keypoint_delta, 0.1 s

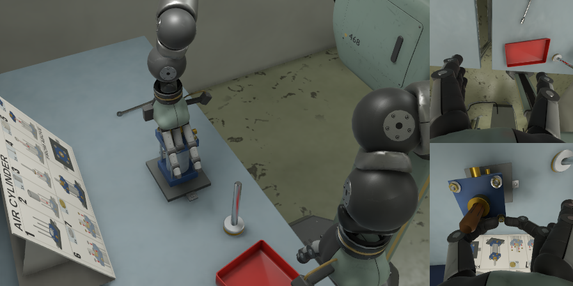R -72 840 802, 0 100 0, 45 0 -89, 8, tips 0 -14 129, 23 99 132, 0 12 131, -23 93 137. L 193 656 336, 0 100 0, -47 0 88, 126, tips 0 76 145, 23 -74 147, 0 -74 147, -23 -74 147. Base. Camera 996, 3 72 69, 100 -4 0

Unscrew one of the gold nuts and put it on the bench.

R500500500503500496496501503t500500500i500502498m500500500r500504496 L500500500 B500500500
